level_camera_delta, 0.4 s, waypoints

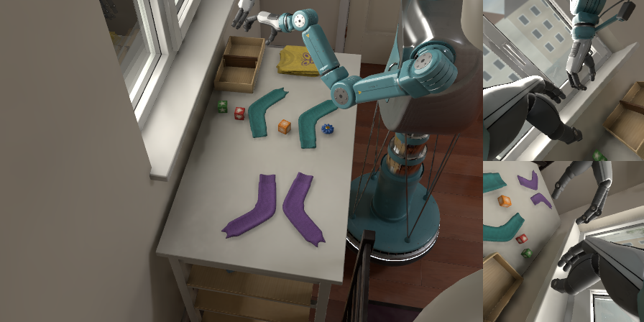R -77 1114 1626, -45 89 4, -24 -7 -97, 28, tips 15 25 125, 21 69 126, 4 69 125. L -2 1082 1497, -42 88 23, 77 48 -42, 72, tips 15 -3 124, 21 -90 125, 4 -90 125. Base. Camera 1423, -4 77 64, 100 6 0

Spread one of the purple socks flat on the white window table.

R500500499500500500499t500500500i500500500m500500500 L500500499500500500501t500500500i500500500m500500500 B503614511
